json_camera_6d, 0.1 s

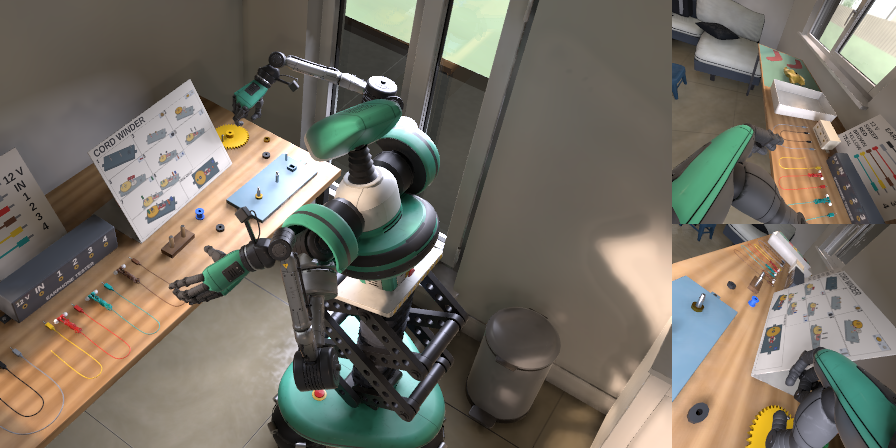R -282 -316 2361, -22 69 69, -68 40 -62, 20, tips 17 23 106, 17 71 108, 6 44 74, -10 40 66, -22 39 59. L -313 97 1633, -72 -3 69, 51 -69 51, 96, tips 15 12 123, 21 -106 124, 4 -106 125, -13 -107 122, -28 -104 102. Base. Camera 1613, 8 -69 -72
{"right": {"position": [-0.282, -0.316, 2.361], "rotation": [0.701, 0.602, -0.382, -0.678, 0.397, -0.619], "gripper": 0.020, "thumb": [0.017, 0.023, 0.106], "index": [0.017, 0.071, 0.108], "middle": [0.006, 0.044, 0.074], "ring": [-0.010, 0.040, 0.066], "little": [-0.022, 0.039, 0.059]}, "left": {"position": [-0.313, 0.097, 1.633], "rotation": [-0.462, -0.724, -0.512, 0.515, -0.689, 0.510], "gripper": 0.096, "thumb": [0.015, 0.012, 0.123], "index": [0.021, -0.106, 0.124], "middle": [0.004, -0.106, 0.125], "ring": [-0.013, -0.107, 0.122], "little": [-0.028, -0.104, 0.102]}, "base": [0.000, 0.000, 0.000]}

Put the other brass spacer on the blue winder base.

{"right": {"position": [-0.247, -0.324, 2.415], "rotation": [0.610, 0.550, -0.570, -0.788, 0.344, -0.511], "gripper": 0.020, "thumb": [0.017, 0.023, 0.106], "index": [0.017, 0.072, 0.107], "middle": [0.006, 0.044, 0.074], "ring": [-0.010, 0.040, 0.066], "little": [-0.021, 0.039, 0.059]}, "left": {"position": [-0.313, 0.097, 1.633], "rotation": [-0.462, -0.724, -0.513, 0.514, -0.689, 0.510], "gripper": 0.096, "thumb": [0.015, 0.012, 0.123], "index": [0.021, -0.106, 0.124], "middle": [0.004, -0.106, 0.125], "ring": [-0.013, -0.107, 0.122], "little": [-0.028, -0.104, 0.102]}, "base": [0.000, 0.000, 0.000]}
